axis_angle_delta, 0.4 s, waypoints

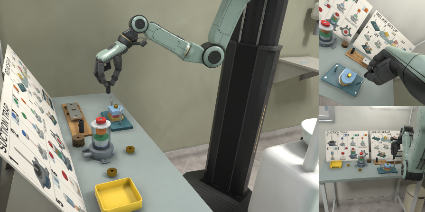R 534 -304 977, 1 -1 -100, 91 -42 1, 8, tips 19 42 148, 31 70 150, 8 69 149, -13 51 67. Base. Camera 1211 528 1325, -71 -59 -38, -65 75 7

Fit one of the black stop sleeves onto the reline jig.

position: -1.8 -0.2 -1.2; rotation: 0.24 0.71 0.66 1.2; gripper: 0.0; thumb: 0.1 0.7 -0.2; index: -0.1 -0.4 -0.1; middle: 0.0 -0.3 -0.1; ring: 0.0 0.0 0.0
base: 0.0 0.0 0.0
